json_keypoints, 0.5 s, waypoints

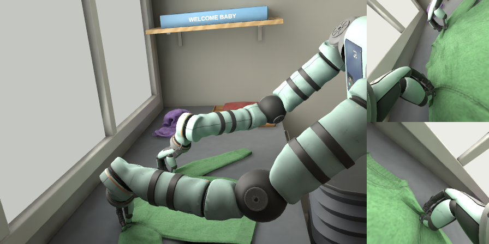R 602 -74 791, 0 1 -100, 94 -33 0, 0, tips 13 29 102, 18 41 102, 3 38 103. L 627 178 792, 0 0 -100, -65 76 0, 0, tips 15 -33 102, 18 -45 103, 3 -37 104. Base. Camera 253 803 1290, 29 -90 -32, -96 -27 -9
{"right": {"points": [601.7, -74.5, 911.1, 592.8, -70.4, 791.1, 611.7, -76.9, 791.1], "thumb": [13.2, 28.8, 101.9], "index": [18.1, 41.3, 101.7], "middle": [2.8, 37.8, 102.8]}, "left": {"points": [626.4, 177.9, 911.8, 620.2, 185.8, 791.8, 633.2, 170.6, 791.8], "thumb": [14.7, -33.3, 101.9], "index": [17.8, -44.9, 102.8], "middle": [3.3, -36.9, 103.9]}, "base": [0.0, 0.0, 0.000]}

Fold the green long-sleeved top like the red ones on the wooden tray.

{"right": {"points": [602.2, -75.0, 909.5, 593.5, -71.1, 789.5, 612.3, -77.6, 789.5], "thumb": [18.1, 62.4, 83.9], "index": [15.6, 19.4, 90.9], "middle": [5.3, 25.2, 97.1]}, "left": {"points": [626.2, 178.2, 909.2, 619.8, 186.1, 789.2, 632.9, 170.9, 789.2], "thumb": [18.1, -64.5, 83.1], "index": [16.0, -24.0, 91.7], "middle": [5.3, -25.5, 97.0]}, "base": [-0.1, -0.5, 0.001]}
